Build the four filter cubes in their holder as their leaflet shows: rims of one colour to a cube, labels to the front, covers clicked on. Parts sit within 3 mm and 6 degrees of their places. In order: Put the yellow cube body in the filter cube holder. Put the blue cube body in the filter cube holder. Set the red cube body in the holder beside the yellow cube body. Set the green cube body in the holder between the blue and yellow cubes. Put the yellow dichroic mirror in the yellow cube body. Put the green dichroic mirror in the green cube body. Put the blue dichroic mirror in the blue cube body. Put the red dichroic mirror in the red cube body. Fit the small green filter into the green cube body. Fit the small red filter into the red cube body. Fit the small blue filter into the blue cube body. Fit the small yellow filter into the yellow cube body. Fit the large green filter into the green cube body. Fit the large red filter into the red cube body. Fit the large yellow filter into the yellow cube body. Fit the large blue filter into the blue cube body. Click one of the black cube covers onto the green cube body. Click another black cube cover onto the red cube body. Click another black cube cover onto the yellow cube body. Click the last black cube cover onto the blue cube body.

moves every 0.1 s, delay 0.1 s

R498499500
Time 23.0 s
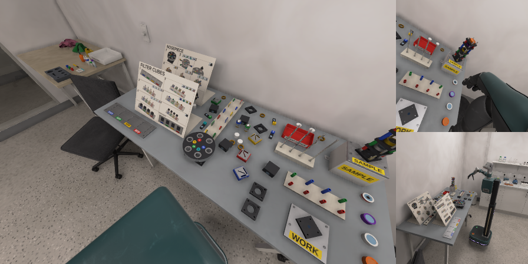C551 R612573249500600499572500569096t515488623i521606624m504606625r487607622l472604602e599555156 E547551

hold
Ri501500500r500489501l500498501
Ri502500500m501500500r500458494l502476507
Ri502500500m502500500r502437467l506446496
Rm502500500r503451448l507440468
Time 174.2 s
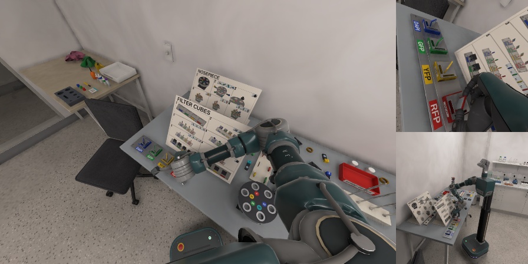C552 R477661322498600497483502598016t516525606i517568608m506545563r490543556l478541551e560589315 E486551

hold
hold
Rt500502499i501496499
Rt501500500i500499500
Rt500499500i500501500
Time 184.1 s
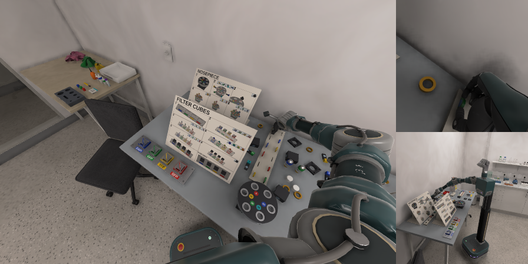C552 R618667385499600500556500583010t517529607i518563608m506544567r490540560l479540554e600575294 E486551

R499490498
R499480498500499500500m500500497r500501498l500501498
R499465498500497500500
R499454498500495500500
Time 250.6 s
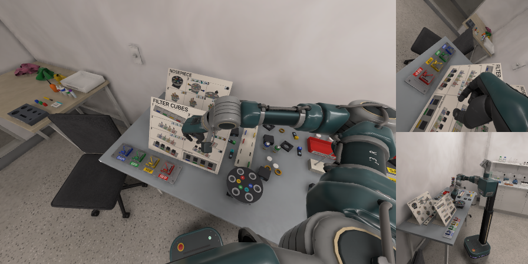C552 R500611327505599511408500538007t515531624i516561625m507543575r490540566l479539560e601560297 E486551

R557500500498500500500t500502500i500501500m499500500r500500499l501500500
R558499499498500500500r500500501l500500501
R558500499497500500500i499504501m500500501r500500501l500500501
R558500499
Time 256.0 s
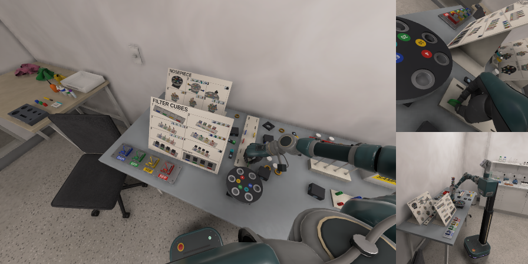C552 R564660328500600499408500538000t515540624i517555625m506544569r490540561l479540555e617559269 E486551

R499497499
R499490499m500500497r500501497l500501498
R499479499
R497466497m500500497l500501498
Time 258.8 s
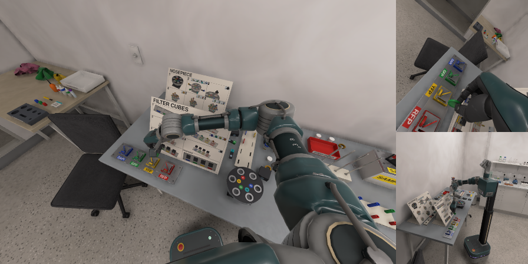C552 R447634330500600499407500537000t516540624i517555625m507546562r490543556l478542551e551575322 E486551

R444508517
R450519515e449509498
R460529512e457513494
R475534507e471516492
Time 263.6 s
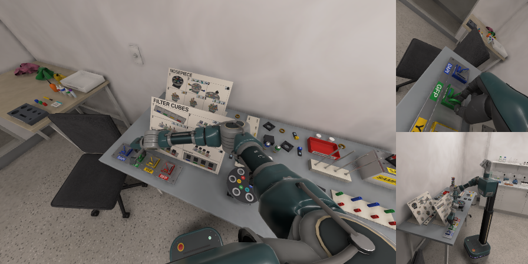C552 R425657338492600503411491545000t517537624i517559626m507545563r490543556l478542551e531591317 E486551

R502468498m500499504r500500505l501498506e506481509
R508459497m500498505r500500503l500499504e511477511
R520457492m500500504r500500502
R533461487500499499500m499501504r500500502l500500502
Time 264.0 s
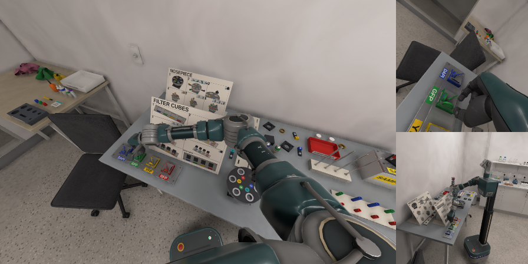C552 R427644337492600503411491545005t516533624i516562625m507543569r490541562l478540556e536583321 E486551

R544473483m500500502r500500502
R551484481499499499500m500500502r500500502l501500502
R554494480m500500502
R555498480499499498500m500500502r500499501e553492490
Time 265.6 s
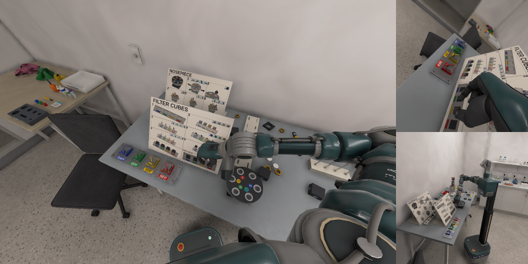C552 R512634312495600502409495542005t516533624i516562625m507544574r490541566l479540559e613562278 E486551

R557500494
R558501496499499498500
R558500500e513482451
R557500504e507487458
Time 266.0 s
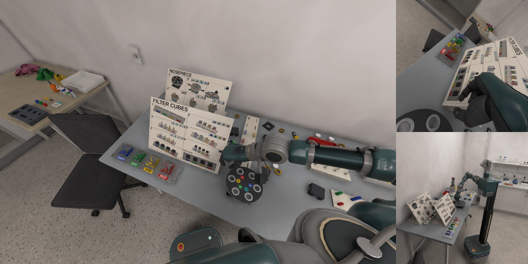C551 R535634311497600501409496541005t516533624i516562625m507544574r490541566l479540559e620553257 E486551

R555499511500498499500e504493468
R553500517
R546499528
R539500538499499499500
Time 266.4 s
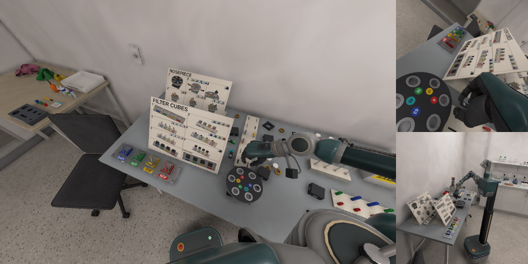C551 R558634316497600501409497540005t516533624i516562625m507544574r490541566l479540559e621551249 E486551

R527500548
R517500553
R505499557500499499500
R497500557
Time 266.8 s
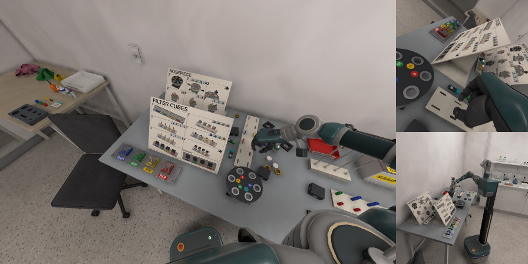C551 R568634336498600500408498539005t516533624i516562625m507544574r490541566l479540559e619555262 E486551

R492506556
R492513553500500498500e478512552
R493525544e476513547
R494533534501499499500e476515540
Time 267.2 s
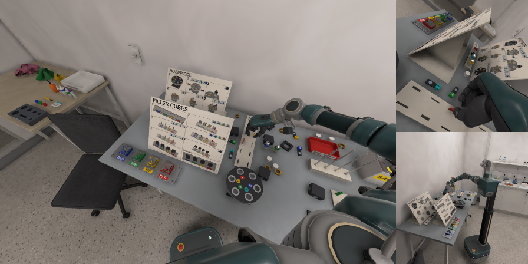C552 R566638358499600499408499538005t516533624i516562625m507544574r490541566l479540559e611560282 E486551

R496537518
R498531507501500499500
R500518500
hold
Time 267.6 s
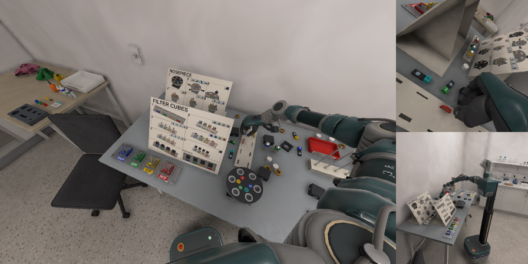C552 R565652365500600500407500538005t516533624i516562625m507544574r490541566l479540559e605565290 E486551

hold
hold
hold
R499506498
R500512498
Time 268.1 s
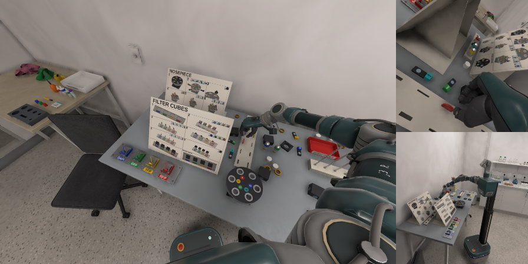C552 R566652366500600500408500538005t516533624i516562625m507544574r490541566l479540559e605566290 E486551

R500517498
R499515499
R499513498
R499509498
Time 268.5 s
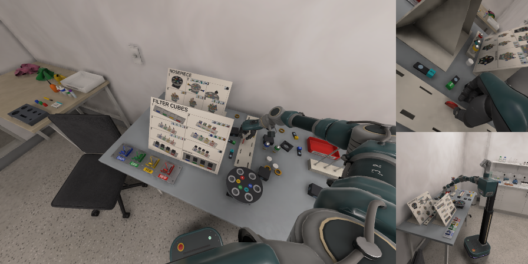C552 R566659365500600500408500538005t516533624i516562625m507544574r490541566l479540559e604569291 E486551

hold
hold
R499499499
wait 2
Rt500505500i500497500
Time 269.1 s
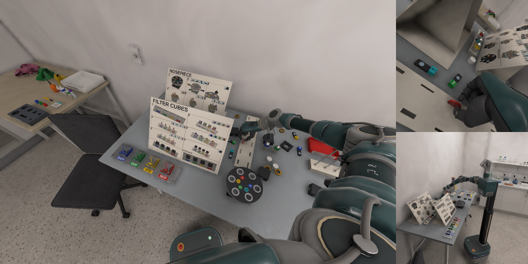C552 R566661365500600500408500538005t516533624i516562625m507544574r490541566l479540559e603570292 E486551

hold
Ri500497500
Rt499504500i500497500
Rt499504500i500497500
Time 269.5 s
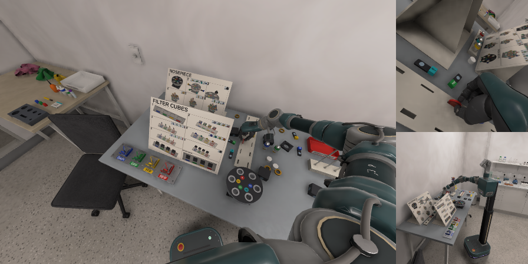C552 R566661365500600500408500538000t515538624i516558625m507544574r490541566l479540559e603570292 E486551

Rt499504500i500497500
Rt500499500i500496501
Rt500502499i500499500
Rt501507498i501496498m500500499r500500499
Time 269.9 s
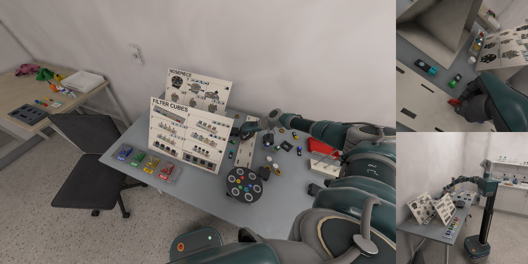C552 R566661365500600500408500538000t515539625i516556627m507544574r490541566l479540559e603570292 E486551

Rt501511497i502492496m500500497r500500497l500500497
hold
Rt500511497i501491497m500500497r500500497l501500497
Rm500500497r500500497l501501498
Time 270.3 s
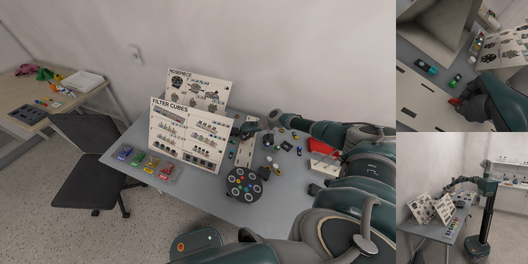C552 R566661365500600500408500538000t515542624i516556626m507544571r490540563l479540556e603570292 E486551

Rm500500497l501501498
Rt501509497m500500497r500500497l500500498
hold
Rm500500497r500501497l500500498
hold
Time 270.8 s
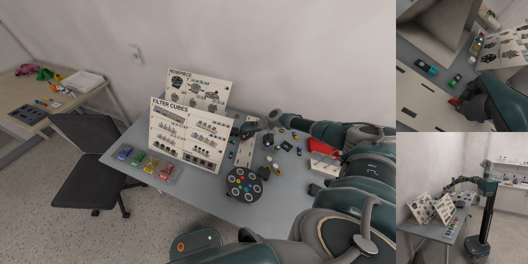C552 R566661365500600500408500538000t515542625i516556626m507544567r490540559l479540553e603570292 E486551

R498498499m500500497r500501498l500501498
hold
hold
Rt501510497m500501499r500501499l500501499
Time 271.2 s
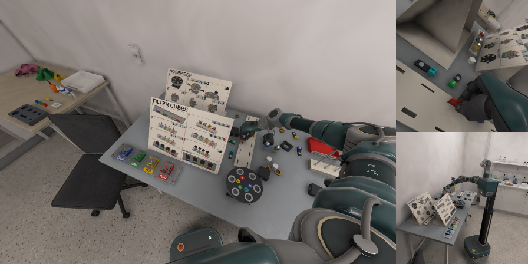C552 R566661365500600500408500538000t515542625i516556626m507545563r490542556l478542551e603570292 E486551

hold
R499498499
R499491499
R499481498
R499467497
R499459493e511481490
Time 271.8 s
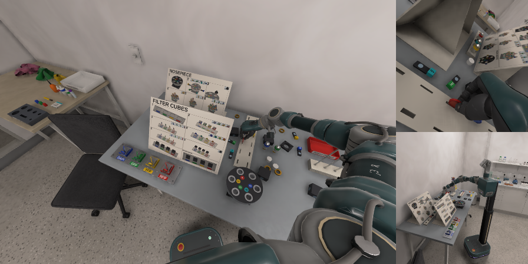C552 R565656365500600500408500538000t515542625i516556626m507545563r490542556l478542551e605567290 E486551

R498454484
R496455472
R494464459
R492476450
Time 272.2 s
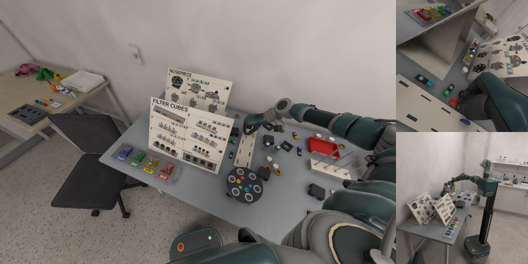C552 R565639358500600500408500538000t515542625i516556626m507545563r490542556l478542551e613558278 E486551

R490489445
R488495444
R484499444499499500500
R479500445
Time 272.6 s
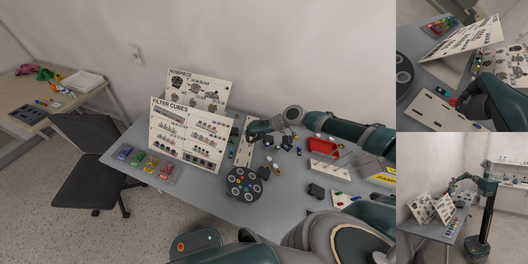C552 R561634337500600501408500538000t515542625i516556626m507545563r490542556l478542551e619555262 E486551

R472500449
R465500454
R457499462
R451499469
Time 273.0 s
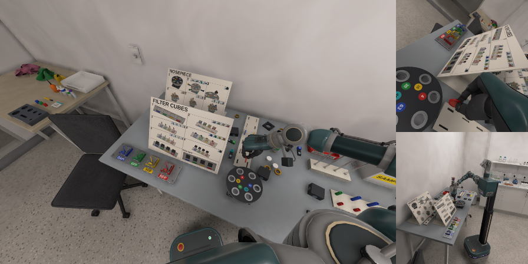C551 R549634318500600500407500537000t515542625i516556626m507545563r490542556l478542551e620553256 E486551

R446500477
R444500484500500501500
R442499492
R441499497e479517554
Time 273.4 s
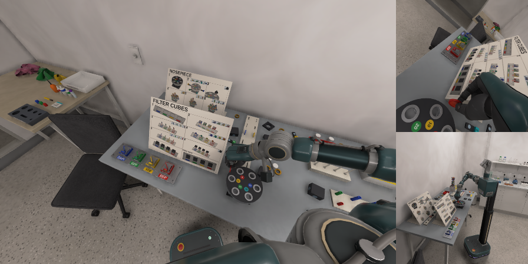C551 R528634309500600500407500537000t515542625i516556626m507545563r490542556l478542551e617558269 E486551

R440499502i502492497r499501500
R441499506501500500500
R441499508
R442499510
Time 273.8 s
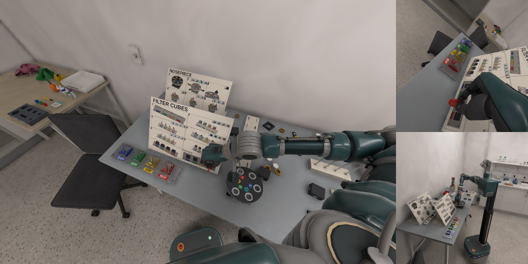C552 R505634310500600500407500537000t515543625i517557626m507545563r490543556l478542551e604565293 E486551

R443499512
R444500514e451512541
R445503515
R447509515
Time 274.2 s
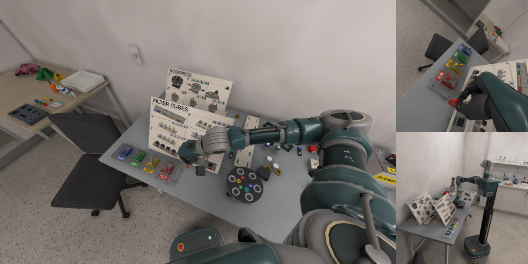C552 R483634316500600500407500537000t515543624i517557626m507545563r489543556l478542551e584571310 E486551

R454520512
R463529509
R477531505
R489528502t502509497
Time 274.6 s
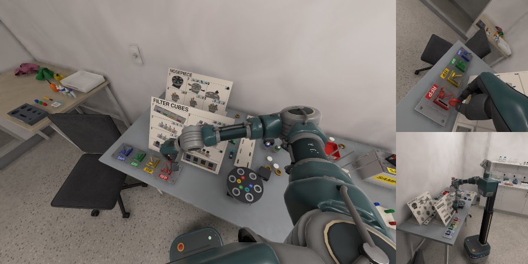C552 R467643321500600499407501537000t515543624i517557626m507545563r489543556l478542551e569579316 E486551

R497518500
hold
hold
hold
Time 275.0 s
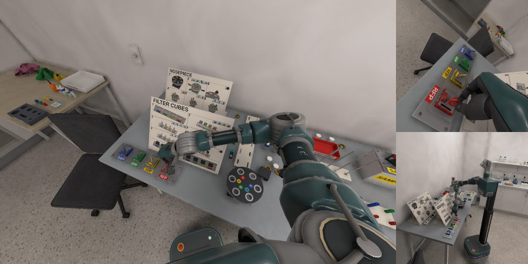C552 R465649322500600500407500537000t515543625i517557626m507545563r489543556l478542551e567582316 E486551

hold
hold
R501500499
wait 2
R499500498
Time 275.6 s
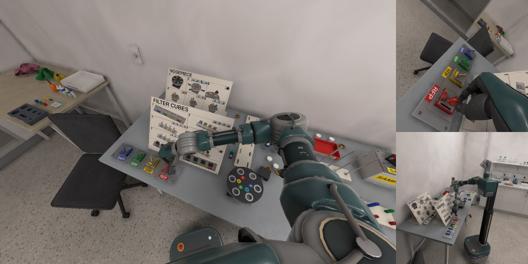C552 R465649322500600500407500537000t515543625i517557626m507545563r489543556l478542551e568582316 E486551

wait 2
R501502497501505504500
R502505495502509507500
R503508494502510508500e513518486
R502508496502507506500
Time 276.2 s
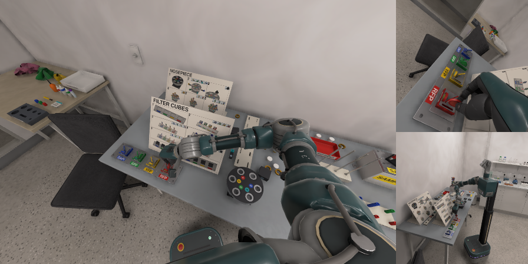C552 R466651321493600502411493545000t515543625i517557626m507545563r489543556l478542551e571587312 E486551

R500509497502504503500
R499510498
R499508498
R499505499
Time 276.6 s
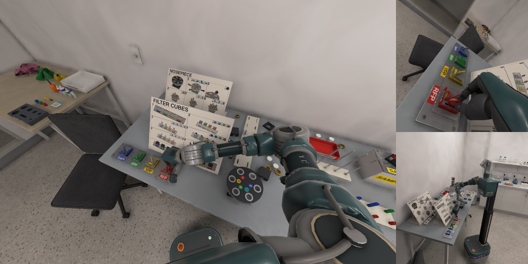C552 R466654320490599504413490548000t515543625i517557626m507545563r489543556l478542551e572591310 E486551

R499503499
R499503499
hold
R500502498
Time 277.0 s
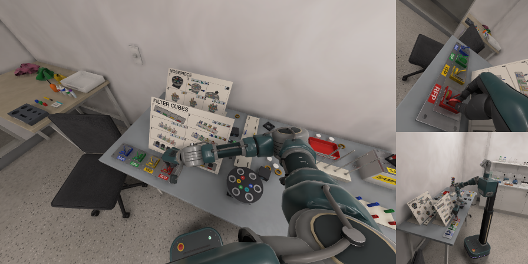C552 R466656320490599504413490548000t515543625i517557626m507545563r489543556l478542551e572591309 E486551

hold
hold
hold
R499502499
R499504499
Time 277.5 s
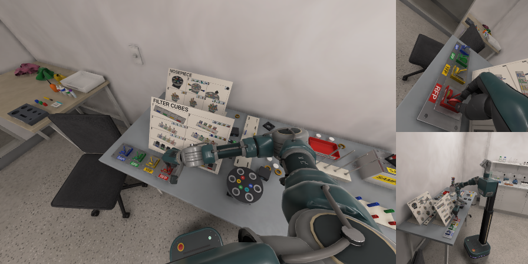C552 R466656320490599504413490548000t515543625i517557626m507545563r489543556l478542551e572592309 E486551

R499505499t503509497i500491497
R499503499
R499502499
hold
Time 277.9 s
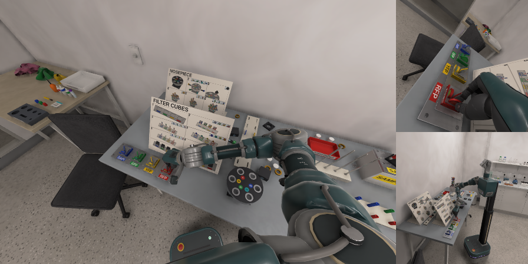C552 R466658320490599504413490548000t515543625i516557626m507545563r489543556l478542551e572592309 E486551

hold
R500500498t502507498i501494498
R501500498t501502499i501498499
Rt500499500i500501500
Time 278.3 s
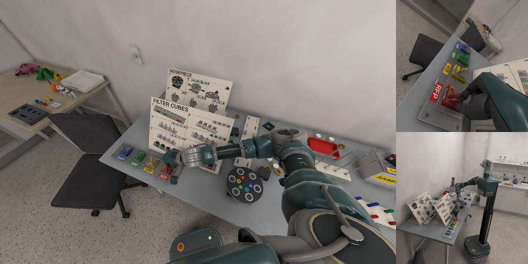C552 R466658320490599504413490548000t515543625i516558626m507545563r489543556l478542551e572592309 E486551

R501500498t500498500
Rt500498500i499501500
R500499498t500497500i499502500
R500491498t500493500i499505499m500500502r500499501l500499501
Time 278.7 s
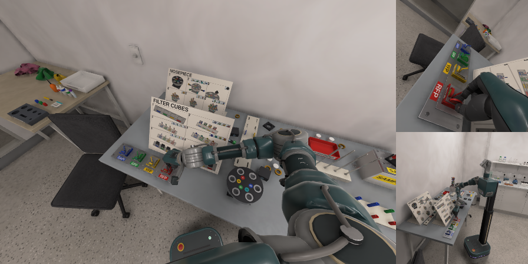C552 R467658320490599504413490548000t515541624i515560626m507545563r489543556l478542551e572592309 E486551

R500481499t500493500m500501504r500500503
R499466500t500494500m500499505r500498506l501498505
R499455500t500497500i500499500m499498507r500499504l501499504e504474511
R500446500i500497500r501497504l501499506e505468512
